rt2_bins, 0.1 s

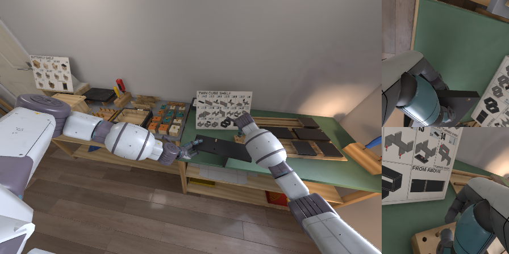R 803 -248 64, 4 -4 -100, 81 -59 5, 4, tips 24 41 133, 26 76 135, 9 55 93. L 618 42 122, 73 -68 -1, 1 0 100, 10, tips 21 -37 154, 29 -67 154, 6 -68 153. Base. Camera 131 14 754, 70 12 -71, 17 -99 0

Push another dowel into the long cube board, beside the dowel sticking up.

0 128 128 123 128 128 126 247 128 128 128 128 128 128 128 128 128 128 128 128 128 128 128 255 128 128 128 128 128 128 128 128 128 128 128 128
